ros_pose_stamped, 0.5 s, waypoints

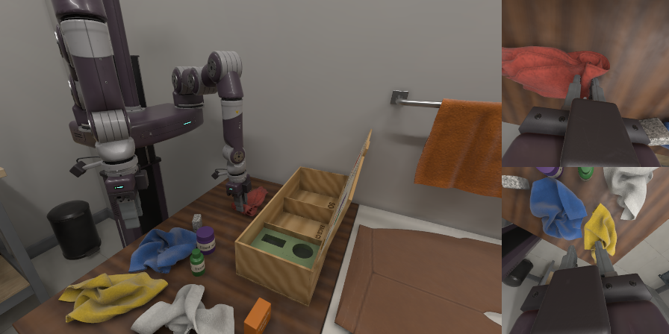R 333 -319 191, 0 0 -100, 71 -70 0, 36. L 394 65 21, 6 10 -99, 1 -100 -10, 21. Base. Camera 813 -585 532, -46 79 -41, 87 50 -1
right_pose: {position: {x: 0.3331, y: -0.3188, z: 0.1907}, orientation: {x: -0.922, y: -0.387, z: -0.001, w: 0.001}}
right_gripper: {position: 0.0363}
left_pose: {position: {x: 0.3939, y: 0.0650, z: 0.0211}, orientation: {x: -0.998, y: -0.002, z: -0.030, w: 0.049}}
left_gripper: {position: 0.0206}
base: {forward: 0.0000, left: 0.0000, turn_left: 0.000}

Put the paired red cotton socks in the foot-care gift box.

right_pose: {position: {x: 0.3331, y: -0.3186, z: 0.1907}, orientation: {x: -0.922, y: -0.387, z: -0.001, w: 0.000}}
left_pose: {position: {x: 0.3945, y: 0.0740, z: 0.0199}, orientation: {x: -0.998, y: -0.002, z: -0.029, w: 0.050}}
left_gripper: {position: 0.0047}
base: {forward: 0.0000, left: 0.0001, turn_left: 0.000}
